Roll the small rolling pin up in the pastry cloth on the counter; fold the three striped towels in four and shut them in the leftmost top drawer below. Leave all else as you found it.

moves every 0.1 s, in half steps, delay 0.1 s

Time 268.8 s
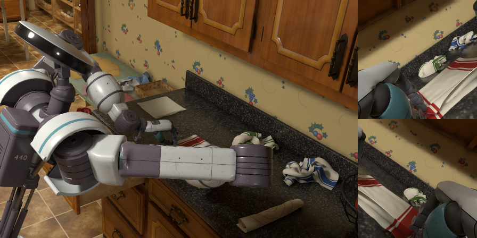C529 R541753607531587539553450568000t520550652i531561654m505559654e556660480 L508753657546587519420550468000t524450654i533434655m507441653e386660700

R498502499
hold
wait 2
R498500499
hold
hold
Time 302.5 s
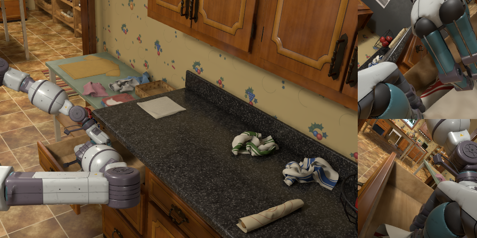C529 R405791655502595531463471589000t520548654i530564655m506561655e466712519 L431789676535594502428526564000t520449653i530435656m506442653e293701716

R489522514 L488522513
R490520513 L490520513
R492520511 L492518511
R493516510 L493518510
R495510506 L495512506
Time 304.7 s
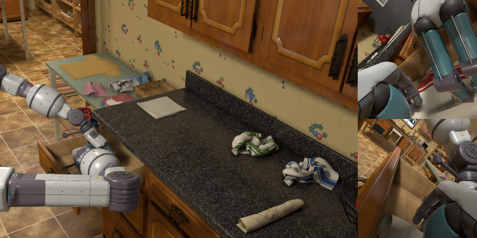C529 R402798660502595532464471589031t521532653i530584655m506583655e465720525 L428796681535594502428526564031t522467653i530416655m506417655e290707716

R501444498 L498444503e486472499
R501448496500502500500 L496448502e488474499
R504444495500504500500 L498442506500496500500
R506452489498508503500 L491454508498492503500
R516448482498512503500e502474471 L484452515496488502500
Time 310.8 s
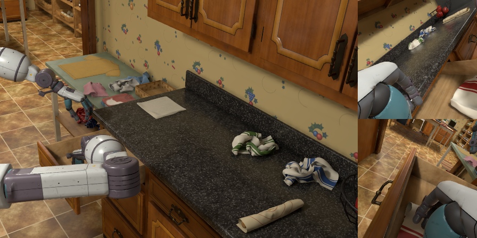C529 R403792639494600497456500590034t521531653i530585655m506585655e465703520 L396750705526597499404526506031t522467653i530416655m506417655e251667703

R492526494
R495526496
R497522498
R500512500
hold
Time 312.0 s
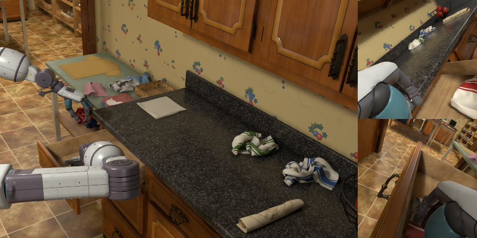C529 R402800638494600497456500590034t521531653i530585655m506585655e466706522 L396750705526597499404526506031t522467653i530416655m506417655e251667703

R500514500
R500510500
R498508499
R498508499
R498508499
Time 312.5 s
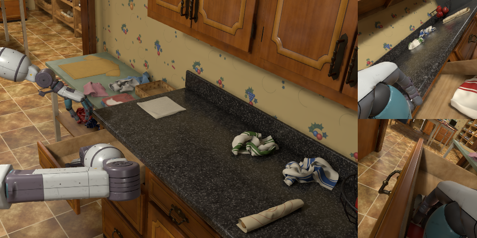C529 R402803638494600497456500590034t521531653i530585655m506585655e466708523 L396750705526597499404526506031t522467653i530416655m506417655e251667703

R500508500
hold
Rm500501501
Rm500502501
R500508497t500502500i500498500m500500501
Rt500505500i500495500m500496501
hold
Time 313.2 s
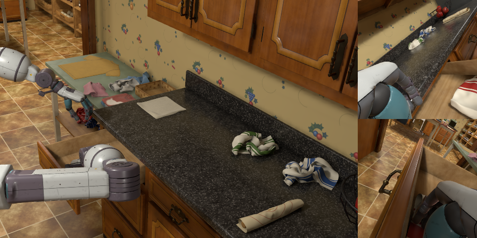C529 R401804638494600497456500590033t521531653i530584655m506584654e466708523 L396750705526597499404526506031t522467653i530416655m506417655e251667703

Rt500504500i500495500m500496500
R501508498t500504500i500495500m500496500
Rt500504500i500495500m500496500
Rt500504500i500495500m500496501
Rt500504500i500494500m500496501
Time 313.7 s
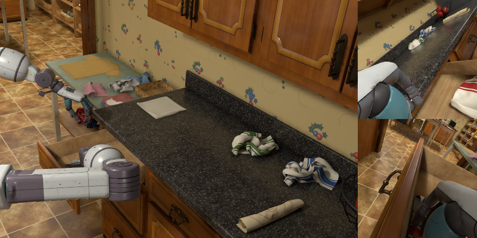C529 R401804638494600497456499590018t521538653i530577655m506577654e466708523 L396750705526597499404526506031t522467653i530416655m506417655e251667703

Rt500504500i500494500m500496501
Rt500505500i500493499m500495500
R501508498t500505500i500493499m500495500
Rt500505500i500493499m500495500
Rt500505500i500495500m500496501
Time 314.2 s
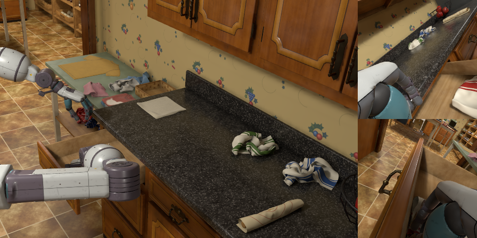C529 R401804638494600497456500590007t521543653i530569655m506571654e466708523 L396750705526597499404526506031t522467653i530416655m506417655e251667703

Rt500506500i500495500m500496501
Rt500506500i500495500m500496501
Rt500507499i500495499m500501500
Rt501509497i500494498m500498499
R500508497t502522492i499486494m500493497
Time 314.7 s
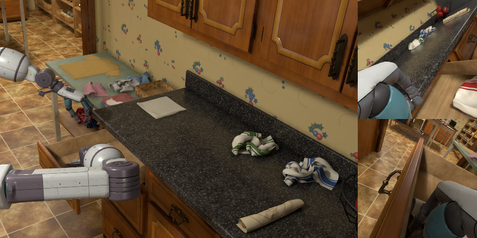C529 R401804639494600497456500590000t521547655i530564655m506566654e465708523 L396749705526597499404526506031t522467653i530416655m506417655e251667703

R500506497t504533486i499478490m500489495
Rt505535484i498476489m501489495
R501506498
hold
R500508500t505530486
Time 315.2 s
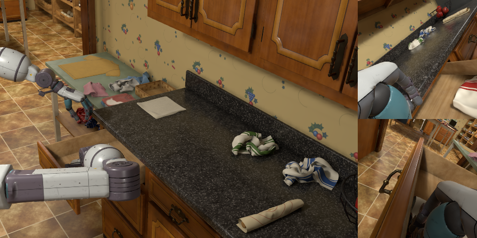C529 R401804638494600497456500590000t520553652i531563655m507563654e466708523 L396749705526597499404526506031t522467653i530416655m506417655e251667703

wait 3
R500488500
R500470500
R502454501
R503448502
R505442504e500474487
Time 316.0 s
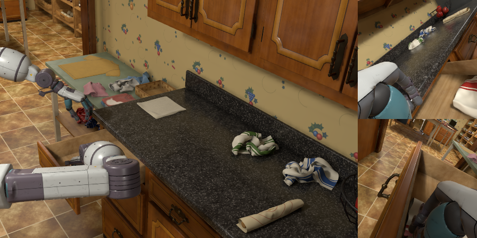C529 R402799638494600497456500590000t519556651i531562655m507561653e465705522 L396750705526597499404526506031t522467653i530416655m506417655e251667703

R508442503503502500500m500492496
R514440505506504499500
R518440506506504499500t504513495i498491495m500497498
R521436508505504496500t504512496m500497499
R523434510505504496500t504513495e497474480
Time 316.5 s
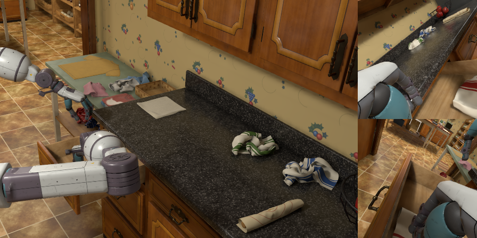C529 R404783640495600500458498591000t519555652i531563655m506562653e465697518 L396750705526597499404526506031t522467653i530416655m506417655e251667703

R526430509507504498500t503514494i499489495m500496498 L500500500
R528430509508504499500t502507497i499493497m500499499
R528426506508506499500t501501499i500497499m499500500
R526426505509508502500t501497500i499500500m499502501e496480469
R523422502509510502500t500497500e495480466
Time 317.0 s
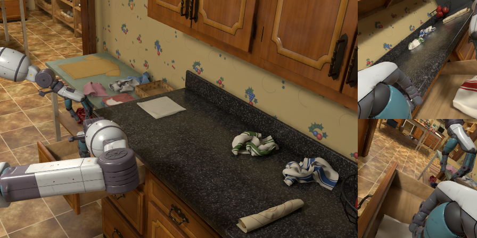C529 R411766642497600507462493592000t520555651i531565655m505563654e464690511 L396750705526597499404526506031t522467653i530416655m506417655e251667703

R524424501510512503500i500499500e495482464
R527418500510512503500
R527420498510512503500t501499500
R527418498512510504500
R525418496512510504500e492484464
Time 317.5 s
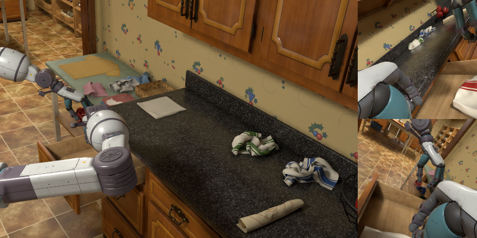C529 R418745643496599516471484594000t519552651i532565655m505565654e462684502 L396750705526597499404526506031t522467653i530416655m506417655e251667703

R527418498512512504500t501500500e492488467
R525416496510512503500m501499500
R524418495510512503500
R522416497512512501500
R521420496512512501500t501501500e490482473
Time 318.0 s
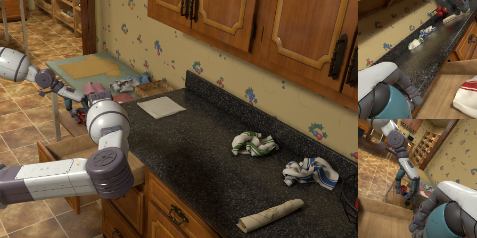C529 R425723643495596526481473595000t519552651i532564655m505564655e460679493 L397750705526597499404526506031t522467653i530416655m506417655e251667703

R519420494512512501500
R518420496512512501500i499499499
R517422498512512501500m500499499
R515424496512512501500t502501500e489482482
R514426495511512498500e489482482
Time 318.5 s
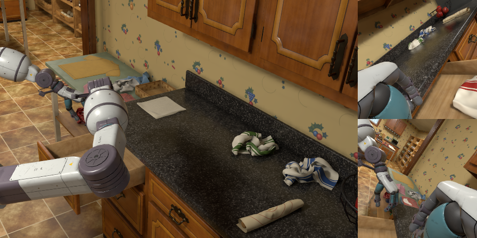C529 R430702642497593536492464593000t519552651i531564654m505564655e457673487 L396750705526597499404526506031t522467653i530416655m506417655e251667703

R514428495511512498500e489482484
R514430495510512500500
R512434497510512500500
R512436497510512500500
R510438497510510500500
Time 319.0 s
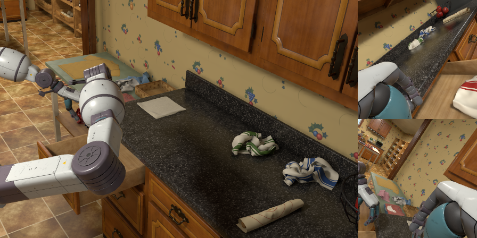C529 R433684641502589545502455589000t519552651i531565654m505564654e454668483 L396750705526597499404526506031t522467653i530416655m506417655e251667703

R510442497510510500500
R508444496508508499500e492486494
R508448496508508499500t501501500e494490495
R508452496507508500500e494490495
R507456498507508500500
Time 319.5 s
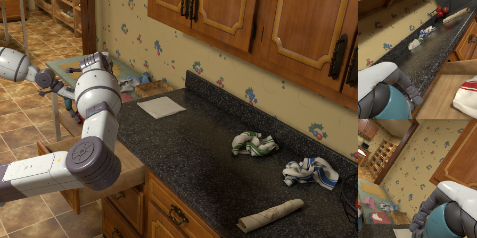C529 R436670641505586551508449586000t519552651i531565654m505564654e451663481 L396750705526597499404526506031t522467653i530416655m506417655e251667703

R503472500
R500490500
hold
hold
hold
R497522500497496500500
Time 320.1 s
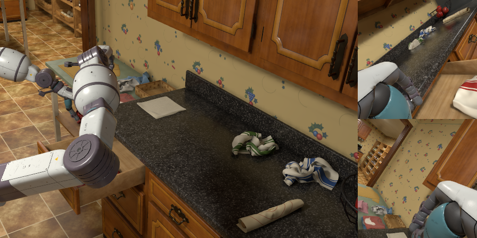C529 R437663641508584554512446583000t519552651i531565654m505564654e450661480 L396750705526597499404526506031t522467653i530416655m506417655e251667703

R493544502493494500500t501499500i500500501m501500500
R492562504490492500500t501493501i501505501m500505500
R491564506490490500500t501494501m500504500e513522510
R490570507490488500500t501492501i500508500m500507500
R488574506490486500500t501497501i499503500m500503501
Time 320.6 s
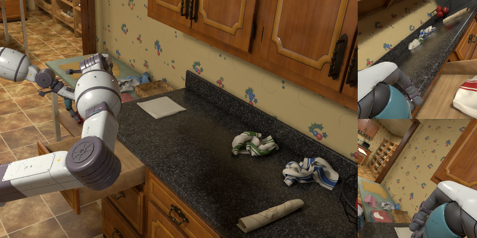C529 R435672641505587550508450586000t520549652i531567655m506567654e452664481 L396750705526597499404526506031t522467653i530416655m506417655e251667703

R486576505489486502500t501495500i499505499m500505500
R486582505487486500500t500498500i499502499m500502500e515526516
R484586505487486500500t501496501i499504500m500505500e516528522
R482590507487486500500t501498501i499502500m500503500e516530525
R481592506484486501500t501496500i500504500m500505500e515526526
